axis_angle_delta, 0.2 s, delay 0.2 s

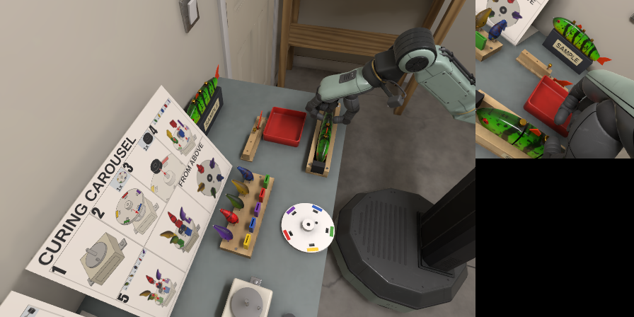R 481 100 84, 3 -2 -100, 100 0 3, 10, tips 22 35 129, 23 77 131, 8 52 89, -13 48 79. Base. Camera 507 693 669, 24 -55 -80, -94 -32 -6

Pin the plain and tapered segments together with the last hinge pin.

position: 7.1 2.0 2.9; rotation: 0.29 0.96 0.01 0.6; gripper: 0.9; thumb: 0.0 0.1 0.0; index: 0.0 0.0 0.0; middle: 0.0 0.0 0.1; ring: 0.0 0.0 0.0
base: 0.0 0.0 0.0
